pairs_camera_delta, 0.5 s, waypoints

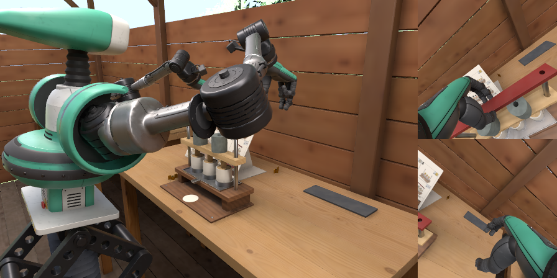R 189 -92 874, 3 96 29, 81 -19 56, 60, tips 15 9 124, 23 84 125, 6 84 125, -10 40 66, -21 39 59. L 9 -94 1116, 7 95 32, -80 25 -55, 23, tips 15 -26 125, 24 -63 126, 6 -64 125, -10 -43 56, -22 -42 51. Base. Camera 553, -3 -96 -28

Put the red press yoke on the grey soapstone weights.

R: position x=+0 y=+0 z=+0 rotation rx=-0.8 ry=+0.2 rz=-0.4 thumb thumb_x=+0 thumb_y=+0 thumb_z=+0 index index_x=+1 index_y=+1 index_z=+0 middle middle_x=+1 middle_y=+1 middle_z=+0 ring ring_x=+0 ring_y=+0 ring_z=+0 little little_x=+0 little_y=+0 little_z=+0 | L: position x=+1 y=+4 z=+1 rotation rx=+0.2 ry=+0.3 rz=-0.1 grip=-15 thumb thumb_x=+1 thumb_y=-21 thumb_z=-6 index index_x=-2 index_y=+12 index_z=-4 middle middle_x=+0 middle_y=+8 middle_z=-3 ring ring_x=+0 ring_y=+0 ring_z=+0 little little_x=+0 little_y=+0 little_z=+0 | base forward=+0 left=+0 turn_left=+0.0
